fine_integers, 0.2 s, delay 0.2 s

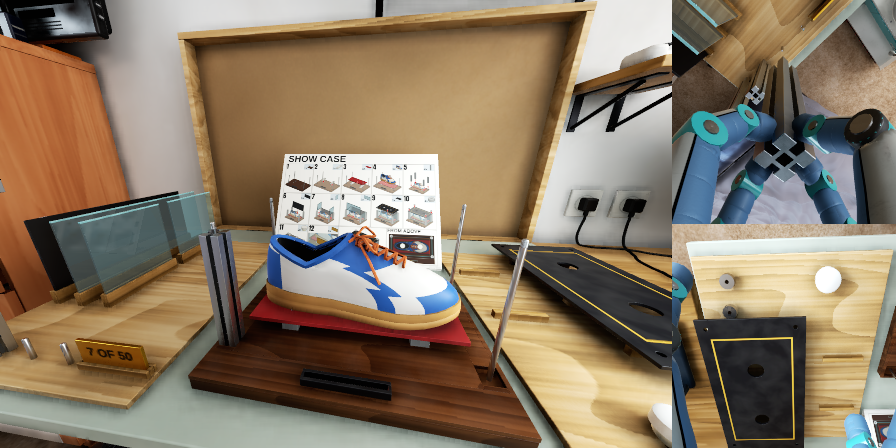R 362 -333 263, 1 -1 -100, 68 73 0, 126, tips 0 -71 123, 96 0 108, 0 71 123, -96 0 109. L 328 439 374, 0 0 -100, 7 -100 0, 17, tips 0 15 121, 15 0 121, 0 -15 121, -15 0 121. Base. Head 12 17. Camera 168 19 264, 94 19 -30, 20 -98 0
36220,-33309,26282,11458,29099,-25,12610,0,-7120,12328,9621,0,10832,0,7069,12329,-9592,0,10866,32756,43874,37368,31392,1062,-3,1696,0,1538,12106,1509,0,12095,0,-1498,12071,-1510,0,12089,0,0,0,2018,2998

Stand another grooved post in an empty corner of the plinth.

36269,-33339,26265,11463,29106,-22,12610,0,-7123,12327,9581,0,10863,0,7060,12336,-9533,0,10941,39479,36748,38768,31402,927,-57,199,0,144,11306,-787,0,10633,0,697,10649,782,0,10630,6,0,0,2041,3014
